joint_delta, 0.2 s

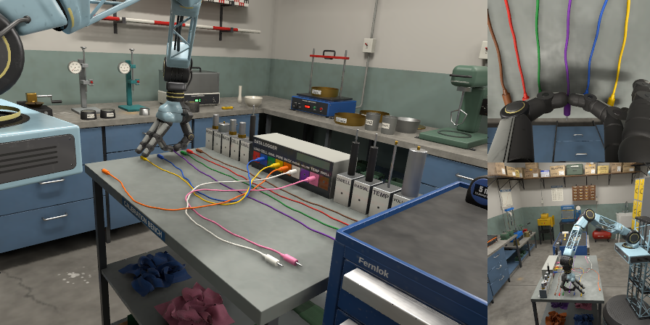R joints -1 59 38 89 -42 49 -115, 718 319 879, -5 1 -100, -98 19 5, 0, tips 0 -14 158, 30 116 164, 0 8 160, -30 113 167. Torso joints 575. Base. Camera -106 -686 1242, 74 61 -29, 65 -76 6

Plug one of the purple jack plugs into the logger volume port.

R501500500500500501499501t500502499i500496503m500497499r500503498 B500500500
